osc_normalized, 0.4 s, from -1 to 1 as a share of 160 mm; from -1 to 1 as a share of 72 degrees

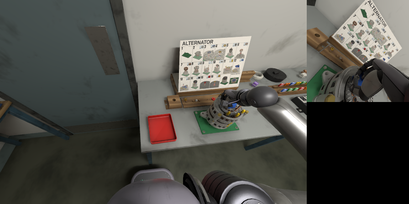R 399 -375 164, 0 -1 -100, 97 -23 0, 3, tips 14 27 90, 15 49 92, 6 37 56, -8 34 50. Base. Head -6 54. Camera 123 -9 612, 58 -6 -81, -10 -100 0

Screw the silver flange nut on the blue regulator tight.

[-0.002, 0.006, 0.000, -0.001, 0.008, 0.649, 0.78, -0.002, -0.033, 0.004, -0.004, 0.038, 0.006, 0.000, 0.000, 0.000, 0.000, 0.000, 0.000, 0.000, 0.000, 0.000, 0.000, 0.000]
